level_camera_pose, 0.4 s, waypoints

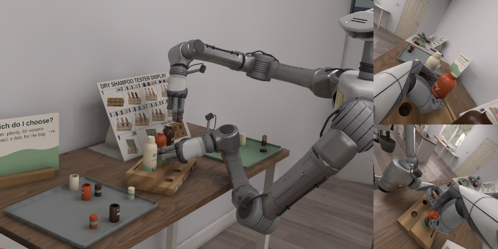R 5 477 1707, 0 100 0, -9 0 -100, 19, tips 16 32 134, 25 68 135, 6 67 135, -11 46 60. L -45 570 1590, -83 38 40, 44 0 90, 38, tips 14 -23 134, 25 -76 135, 7 -77 135, -11 -46 60. Base. Camera 1497, 2 28 96, 100 -7 0
R501619677500600500491500400019t500500500i500500500m500500500r500500500 L489643647417538540544500590038t500500500i500500500m500500500r500500500 B500500500

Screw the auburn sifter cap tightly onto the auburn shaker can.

R491614658501600500520500402004t499516496i499491497m500493497r500499501 L489643647417538540544500590023t501482496i499508498m500510497r500501500
